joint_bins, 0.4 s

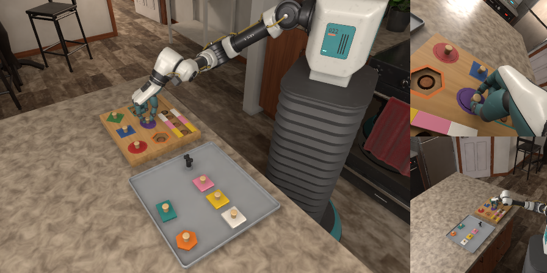R joints 8 54 105 30 -75 44, 477 -509 47, 5 0 -100, 85 -52 4, 2, tips 15 34 124, 16 58 125, 7 44 63, -10 42 56, -22 42 51. Torso joints 376. Base. Camera 1086 105 662, -66 -40 -64, -51 86 -1

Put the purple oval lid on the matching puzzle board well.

128 128 128 128 128 128 0 128 126 128 127 129 128 128 128 128 128 128 128 128 128 128 128 128 128 128
